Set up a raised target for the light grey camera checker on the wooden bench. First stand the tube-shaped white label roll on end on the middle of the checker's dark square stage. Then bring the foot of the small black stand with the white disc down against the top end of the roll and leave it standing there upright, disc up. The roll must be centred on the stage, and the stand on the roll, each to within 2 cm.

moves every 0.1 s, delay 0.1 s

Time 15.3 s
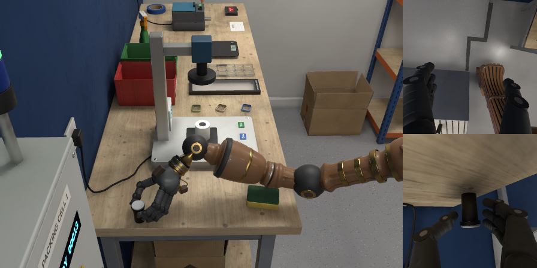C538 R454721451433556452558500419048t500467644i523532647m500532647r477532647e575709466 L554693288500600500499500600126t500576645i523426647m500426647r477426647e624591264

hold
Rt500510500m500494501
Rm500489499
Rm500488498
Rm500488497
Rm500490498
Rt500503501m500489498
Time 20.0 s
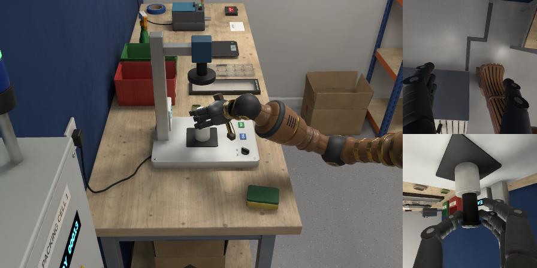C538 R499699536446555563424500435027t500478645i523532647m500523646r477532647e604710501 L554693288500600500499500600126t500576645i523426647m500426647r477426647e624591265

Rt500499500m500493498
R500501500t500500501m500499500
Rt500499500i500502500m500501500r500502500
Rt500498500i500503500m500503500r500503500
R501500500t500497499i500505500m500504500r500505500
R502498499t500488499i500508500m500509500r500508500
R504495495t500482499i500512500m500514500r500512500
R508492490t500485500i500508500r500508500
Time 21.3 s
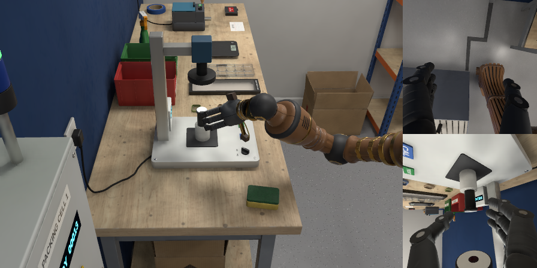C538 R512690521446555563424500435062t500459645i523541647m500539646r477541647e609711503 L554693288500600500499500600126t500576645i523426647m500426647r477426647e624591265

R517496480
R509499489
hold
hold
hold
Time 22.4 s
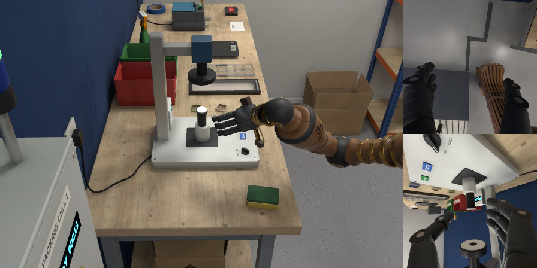C538 R518688514446556563424500435062t500459645i523540647m500539646r477540647e609712502 L554693288500600500499500600126t500576645i523426647m500426647r477426647e624591265

done
